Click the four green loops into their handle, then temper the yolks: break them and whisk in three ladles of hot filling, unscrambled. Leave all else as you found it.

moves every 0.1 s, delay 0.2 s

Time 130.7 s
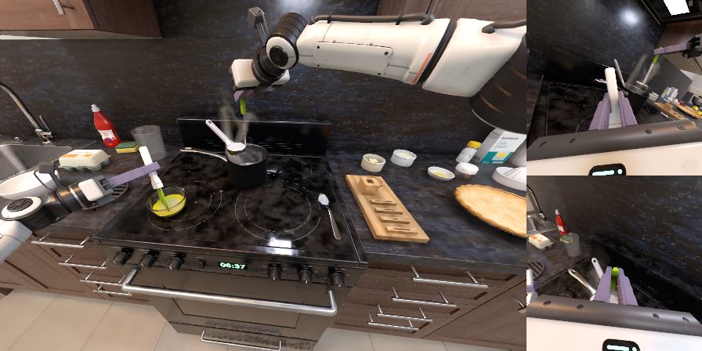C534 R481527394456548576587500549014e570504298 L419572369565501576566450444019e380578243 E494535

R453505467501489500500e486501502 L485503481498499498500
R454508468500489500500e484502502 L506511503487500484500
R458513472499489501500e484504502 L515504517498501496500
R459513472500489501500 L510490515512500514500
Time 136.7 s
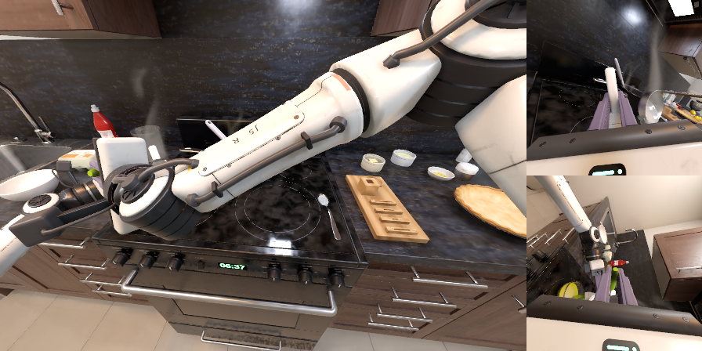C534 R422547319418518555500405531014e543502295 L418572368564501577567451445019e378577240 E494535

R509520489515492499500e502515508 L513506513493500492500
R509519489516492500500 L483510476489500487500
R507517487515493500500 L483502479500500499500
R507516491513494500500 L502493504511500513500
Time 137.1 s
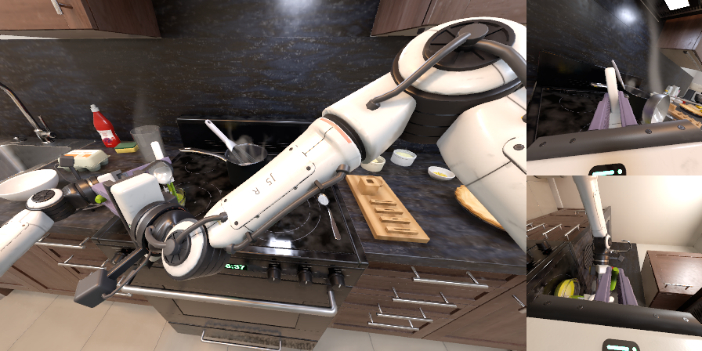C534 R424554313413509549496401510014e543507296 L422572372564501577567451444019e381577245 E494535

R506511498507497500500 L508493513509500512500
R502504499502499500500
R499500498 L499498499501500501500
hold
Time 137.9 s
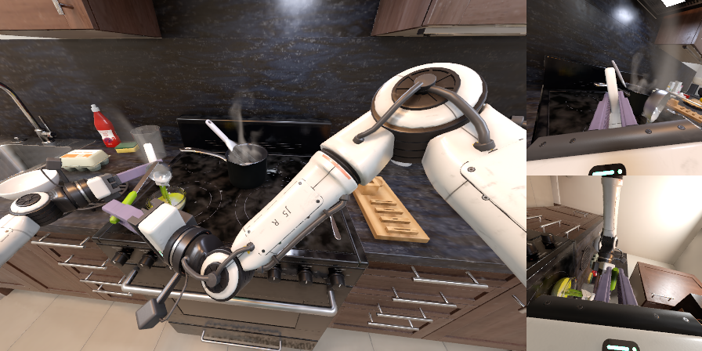C534 R428561310409500542496400491014e544514300 L419571370564501577571461442019e380578244 E494535

hold
L501500500
hold
hold
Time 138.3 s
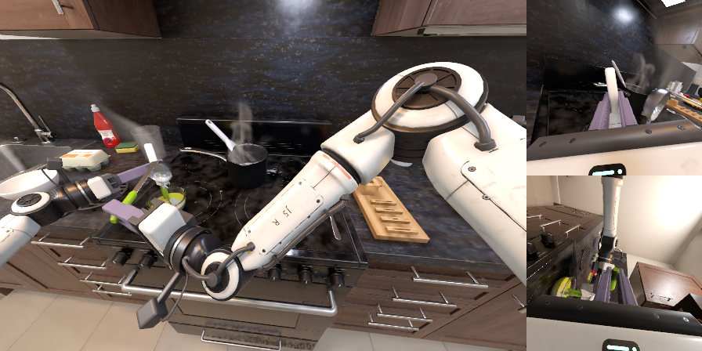C534 R428561310409500542496400491014e544514300 L419571370564501577571461442019e380578244 E494535

hold
L501501501499500498500
L506505505493500491500
R500500500 L507508506490500487500
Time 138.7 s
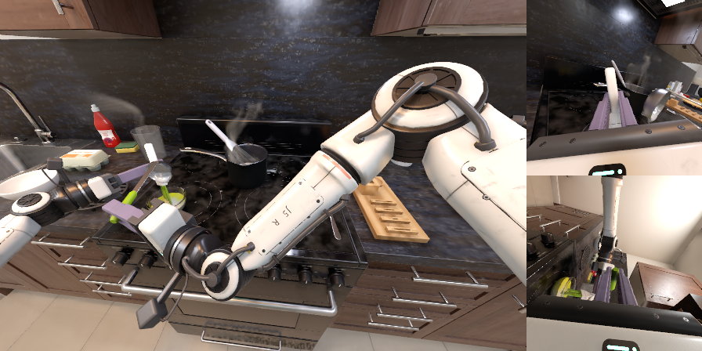C534 R428561310409500542496400491014e544514300 L420571370564501577571460442019e380578244 E494535

L490501490498500497500
L478492476507500508500
R499500499 L500492500507500508500e499496503
R500498500 L526498531502501502500
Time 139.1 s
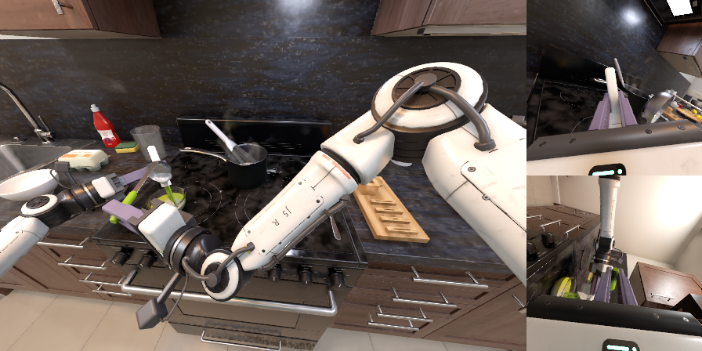C534 R428561310409500542496400491014e544514300 L418572368564500577568452444019e379578240 E494535

R501490502e501491497 L512506513494500493500
R501483500e504486495 L484510478490499488500
R499496496e501497499 L483499480502500503500
R499512499e496509503 L503490505514501517500
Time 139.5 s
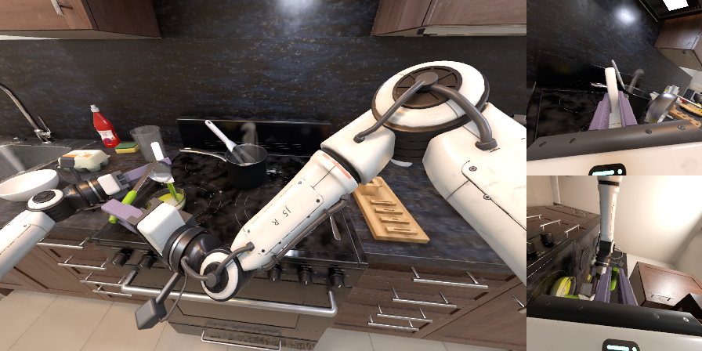C535 R428558310409500542496400492014e545510299 L420573370564500577566449445019e379578241 E494535

R501503504e499503501 L516499519502500503500
R501488501e504492497 L514509514487500484500
R500497498e501497499 L491501489494500492500
R498510501498501500500e495507502 L475491472507500508500
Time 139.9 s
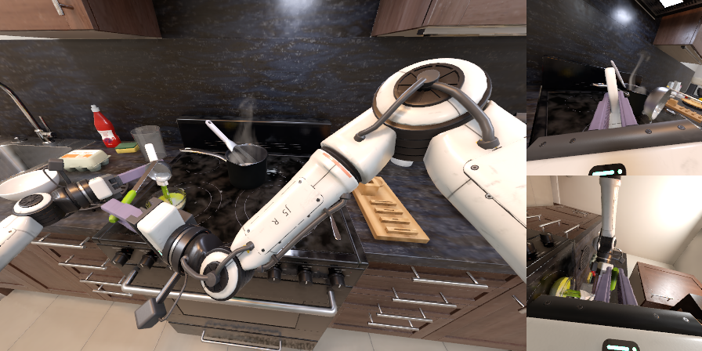C534 R428558310409500542496400491014e545511299 L422573372564500577567452444019e382579246 E494535

R491494512486507501500e495495497 L494492495508500510500
R484470522473513501500e495472486 L525497530
R485462529468515502500 L522502525498500497500
R489464533468515504500 L495507492492499491500
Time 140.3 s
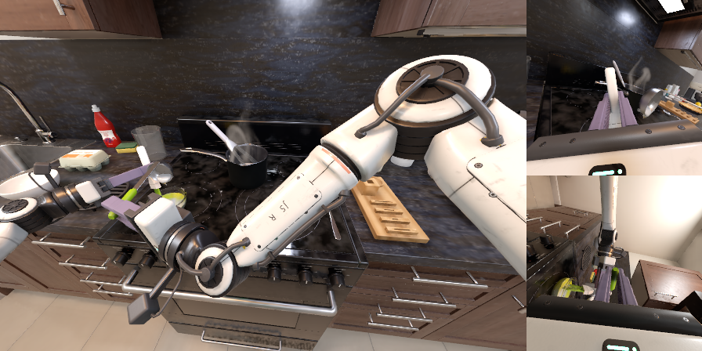C534 R426558312411504546496400501014e544511300 L417571368564500577569457442019e379578242 E494535

R491466536467516506500 L477509471490500489500
R498469545464518510500 L486501483502500502500
R507473556461520514500e505507506 L503490505516500518500
R520482562459520519500e512526520 L502491504511501513500
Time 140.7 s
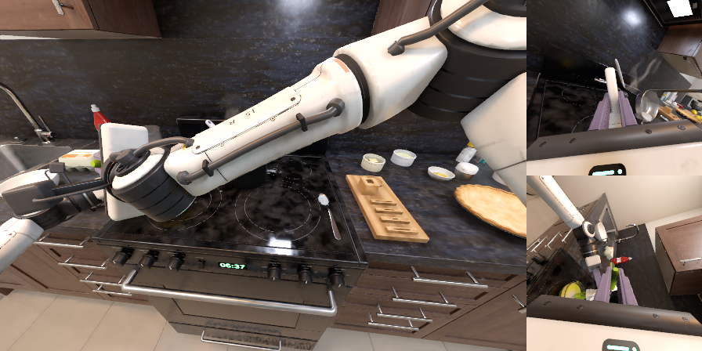C534 R420540329425530559511418556014e543496291 L417573368564500577565446447019e380579241 E494535

R530495562459521522500 L488499487496500496500
R533503552464519522500 L493507489488500486500
R533508538472517521500 L512511510488500484500e505501510
R524503524483512514500 L524505526495500494500e512502525
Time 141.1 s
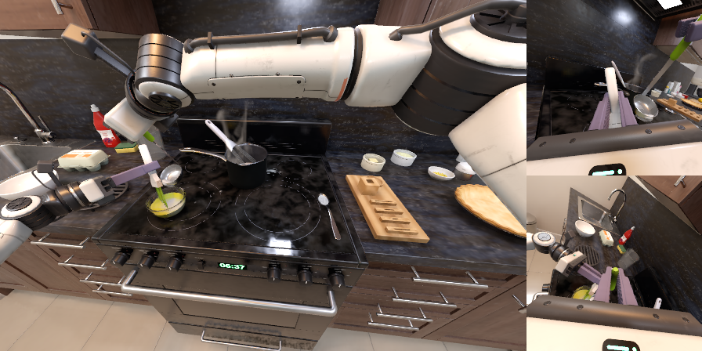C534 R429534355431546556550473583014e549508299 L415572365564501577569454444019e379578239 E494535

R510490509 L523494529505500507500e513500528
R500493499 L507489511511500514500
R498507498500500500500 L487492487513499516500
R499506500 L477498474506499507500
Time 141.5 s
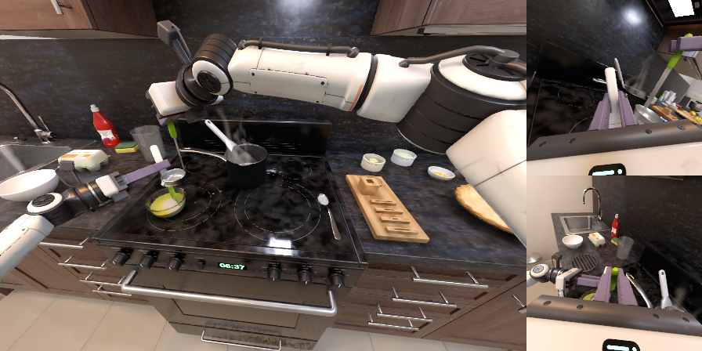C534 R437533364431547555563500578014e554510301 L424572375565500576567452443019e383578248 E494535

R501492500 L477502472495500493500
R501494500 L493506488488501485500
R500508500e500499500 L513511511487501485500
R506511506500502500500 L520504523499500498500
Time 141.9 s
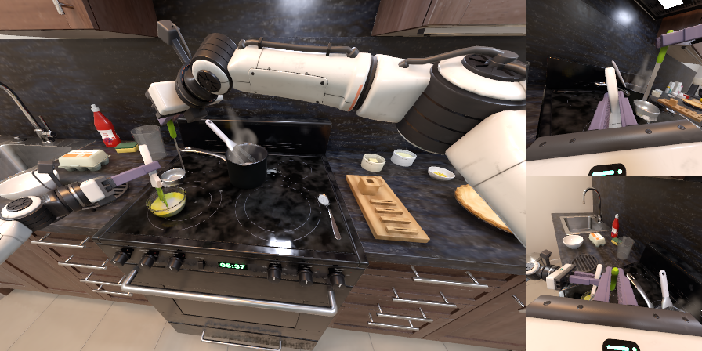C534 R437533364431547555563500578014e554511301 L415571365563500577569454444019e378578239 E494535

R517501513500504500500 L515490522514500516500
R524493515500506500500 L497490499510500513500e497495500
R526491517500507500500 L477500472495500495500e483492472
R527491519500507500500 L490505486491500489500
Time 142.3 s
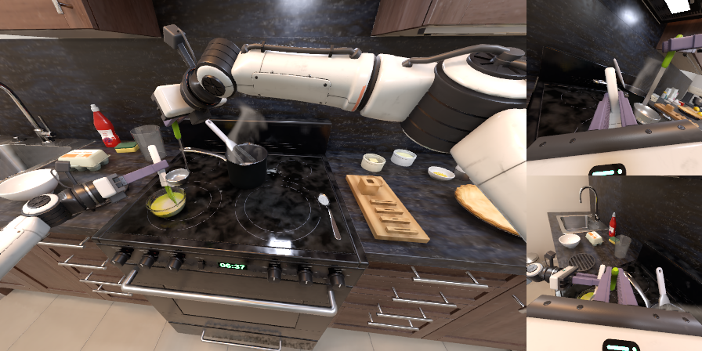C534 R441535366433547557565500576014e556510301 L422572373564500577569457442019e383579246 E494535

R530490521500508500500 L523502526
R534492525499509500500 L519498523504500505500
R534493525499508500500e511496498 L487494486510499513500
R531491520501508500500e513496497 L480500476502499503500
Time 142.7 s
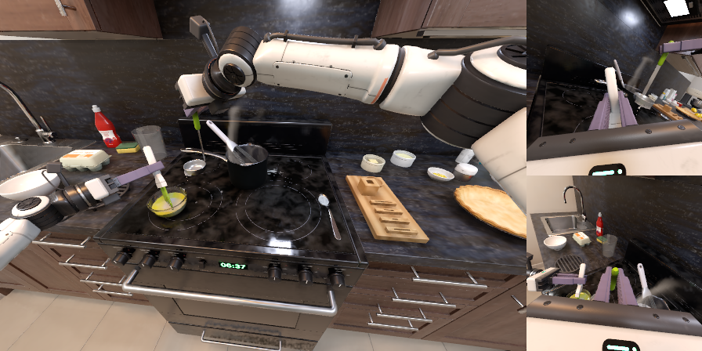C534 R455531376441547566574500567014e563509300 L423572374565500576566450443019e382579247 E494535

R531491519501508500500e511496498 L501511495487501484500
R535496524500508500500e511498498 L515507515493501490500
R535499525499508500500 L514492520511500512500
R530499519500507500500 L496490499510499512500
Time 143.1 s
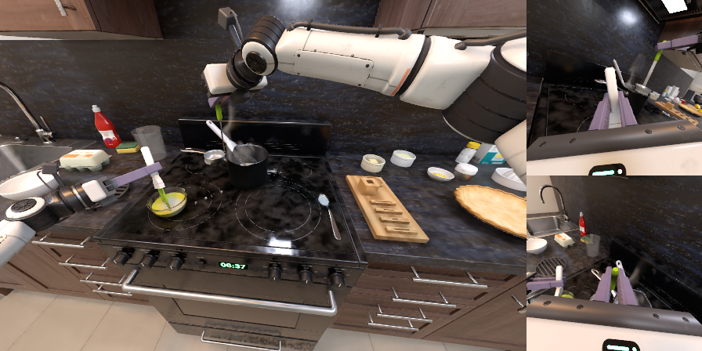C534 R467528385448547572581500559014e567507300 L419573369564500577565447446019e380578243 E494535

R526499516500506500500 L476500471495500496500e483492472
R522500514500506500500 L486505481492500491500e489494482
R518501512500505500500 L514502516498501496500e508501517
R514502510500503500500 L523501526e513504526
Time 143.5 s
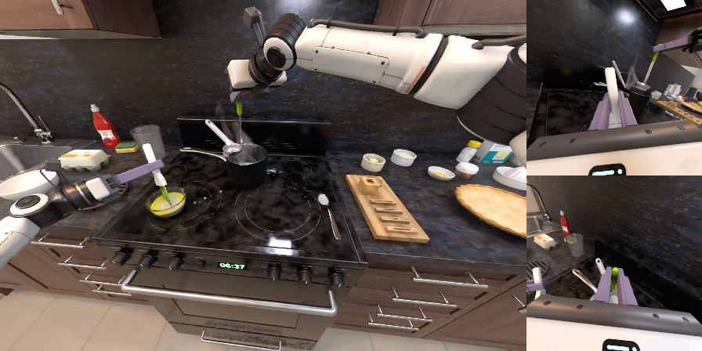C534 R481528394456547576587501550014e571508300 L417572367564501577569454444019e379578240 E494535

L512500513500500501500
hold
hold
hold
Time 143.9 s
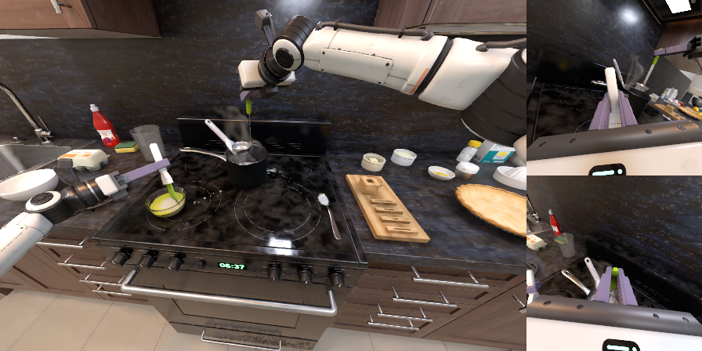C534 R487528398460547578589501546014e572508299 L422572373564500576567451444019e382578246 E494535

hold
hold
hold
hold
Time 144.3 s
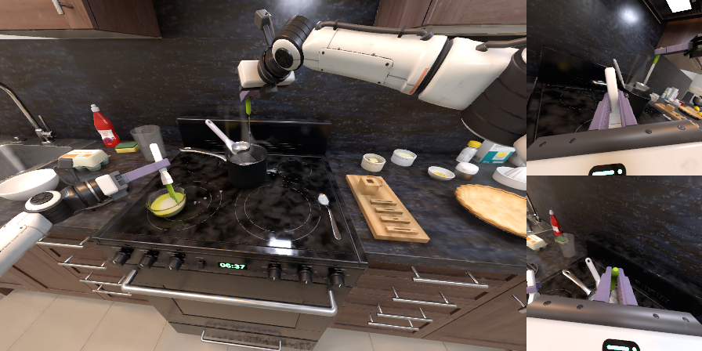C534 R487528398460547578589500546014e572508299 L422572373564500576567451444019e382578246 E494535

hold
L489496488505500506500
L481495479508499509500
L492504489496500495500
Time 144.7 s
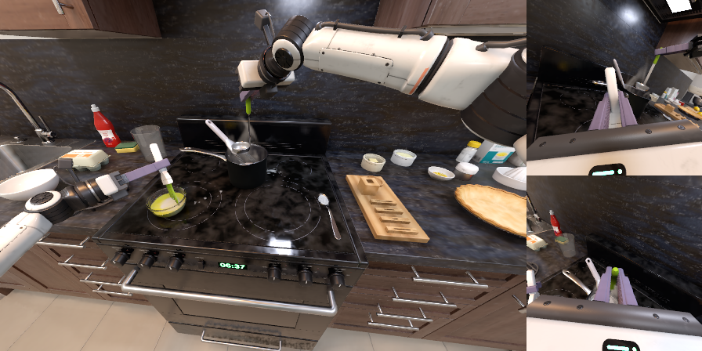C534 R487528398460547578589500546014e572508300 L422572373564500576567451444019e382578247 E494535

L509512506485500482500
L515502518498500498500
L510487516515500518500
L489490489507500509500
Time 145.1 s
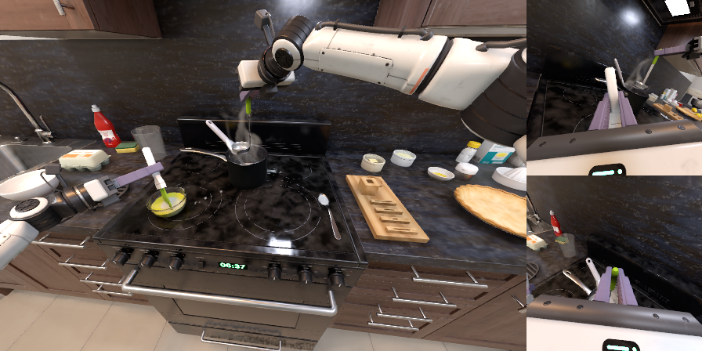C534 R487528398460547578589500546014e572508300 L420574369564500577564444447019e380578243 E494535

L475502469492500491500
L499505497492500489500
R500500500 L528501533498500497500
L512497515506500508500
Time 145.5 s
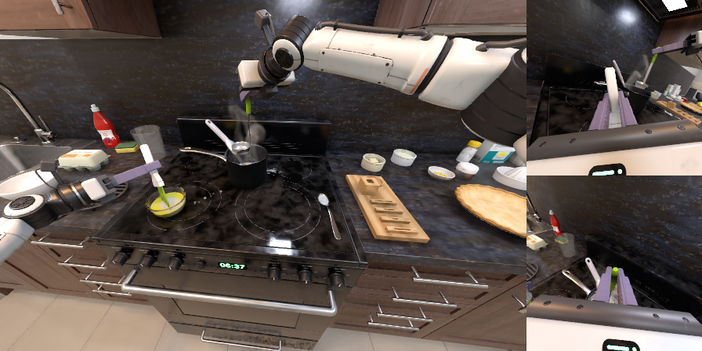C534 R487528398460547578589500546014e573508300 L416572367563501577567450445019e380578242 E494535

L479495477511499513500
L483504477498500497500
L507513502484501481500
L518504520497500496500
